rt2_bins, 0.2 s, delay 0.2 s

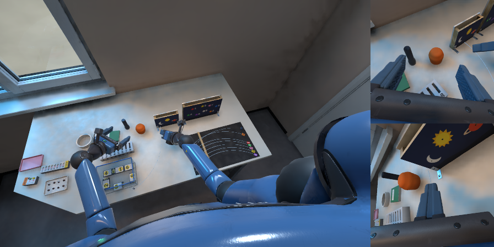R 596 -22 57, 72 44 -54, -2 -76 -65, 0. L 579 194 168, 69 -51 -51, -67 -72 -17, 94. Base. Head -16 57. Camera 98 -19 893, 52 -15 -84, -28 -96 0

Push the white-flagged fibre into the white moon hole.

0 130 128 126 129 128 129 255 128 128 128 128 128 128 0 128 128 128 128 128
